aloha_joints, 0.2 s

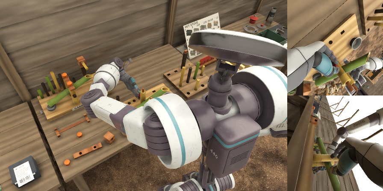R joints 5 44 -59 117 -133 -37 82, 393 2 901, 98 18 2, -17 85 50, 44, tips 22 26 153, 30 90 154, 6 91 155. L joints 70 23 -77 58 111 -107 39, 573 64 911, -98 -18 0, -5 26 97, 10, tips 22 -42 153, 30 -70 154, 5 -74 154. Torso joints 551. Base. Camera -297 423 1985, 60 -26 -76, -39 -92 1
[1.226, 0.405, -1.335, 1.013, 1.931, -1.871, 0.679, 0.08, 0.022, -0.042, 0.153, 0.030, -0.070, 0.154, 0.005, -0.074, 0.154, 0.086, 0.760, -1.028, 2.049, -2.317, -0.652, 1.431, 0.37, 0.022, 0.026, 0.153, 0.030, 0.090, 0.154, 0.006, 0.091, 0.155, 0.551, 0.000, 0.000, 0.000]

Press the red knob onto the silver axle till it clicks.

[1.226, 0.405, -1.335, 1.013, 1.931, -1.871, 0.679, 0.00, 0.022, -0.046, 0.152, 0.030, -0.068, 0.153, 0.006, -0.071, 0.153, 0.086, 0.760, -1.027, 2.049, -2.317, -0.652, 1.431, 0.37, 0.021, 0.026, 0.153, 0.030, 0.090, 0.154, 0.006, 0.091, 0.155, 0.551, 0.000, 0.000, 0.000]
